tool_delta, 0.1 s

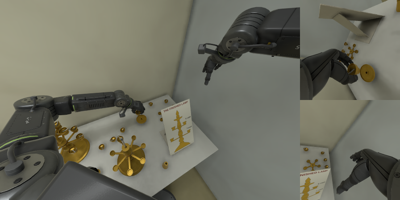R 238 235 369, 0 100 0, 32 0 95, 81, tips 13 -10 103, 18 89 104, 3 90 105, -11 90 102, -24 88 86. L -80 547 414, -11 96 25, -98 -7 -16, 29, tips 12 -17 104, 20 -59 105, 5 -58 105, -8 -35 48, -18 -35 43. Base. Camera 1440, 0 72 70, 100 0 0

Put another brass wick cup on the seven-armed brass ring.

R500500500500500500500 L558517466507500520485t501488497i499506499m500506498r499499499l500501501 B500500500
